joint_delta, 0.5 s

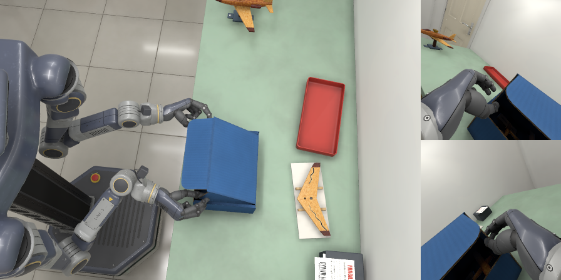R joints -38 7 -15 108 -69 -74 135, 486 -9 131, 87 39 -30, 44 -89 12, 0, tips 15 37 124, 24 53 126, 6 51 124, -10 43 55, -22 42 51. L joints 32 -22 -23 132 -4 -32 67, 465 231 137, 85 -40 -34, -47 -87 -14, 24, tips 15 -27 124, 24 -66 125, 6 -66 125, -10 -40 66, -21 -39 60. Torso joints 503. Base. Camera 532 -238 1224, -4 36 -93, 99 10 0

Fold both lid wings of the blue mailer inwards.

R501499501501506504494500t499522490i496486494m500496498r500500500l500500500 L453697692606718133271532t500516500i500484500m500484500r500500500l501500499 B500500500
